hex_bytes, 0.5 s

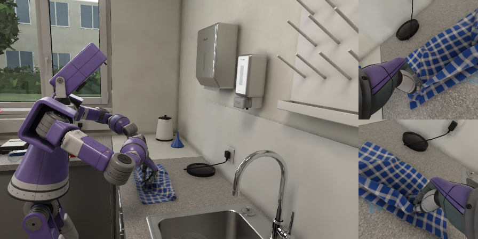R -154 557 1202, -29 96 1, 92 28 27, 1, tips 15 40 126, 21 56 127, 4 55 126, -13 55 122. L -225 564 1428, -25 97 -7, -93 -26 -27, 0, tips 15 -44 124, 22 -51 126, 2 -47 124, -13 -47 122. Camera 1524, 1 19 98, 100 -4 0

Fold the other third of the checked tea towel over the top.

88E81A87883C764811CE17FF7DD7FB7FD8177F68008317EF8008347FC800800800800800800FFF800800800800800800800800800800800800
